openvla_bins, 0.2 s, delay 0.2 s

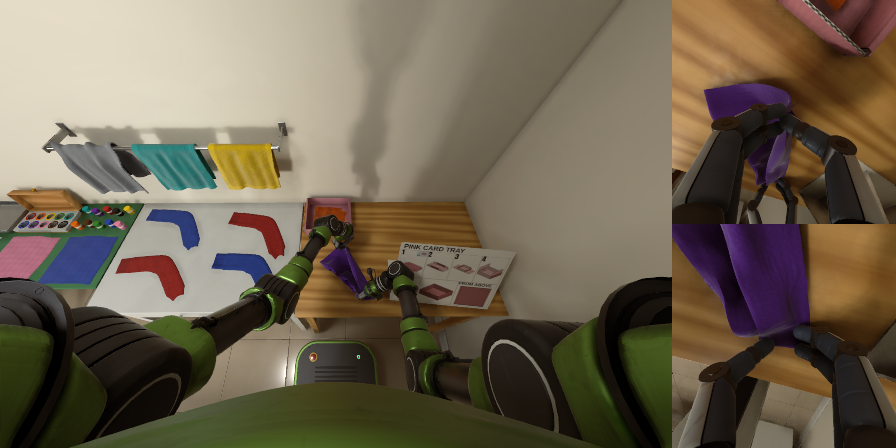R 142 317 985, -12 54 83, 94 -20 27, 21, tips 0 -19 145, 12 19 147, -12 19 147. L 35 95 1041, 3 52 85, 89 -40 22, 0, tips 0 4 141, 12 -6 144, -12 -7 144. Base. Head 0 57. Camera 1020, 0 -54 -84

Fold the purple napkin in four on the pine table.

128 129 129 129 137 118 53 128 128 128 128 128 128 128 128 128 128 128 128 128 128 128 0 128 128 128 128 128 128 128 128 128 128 128 128 128 128
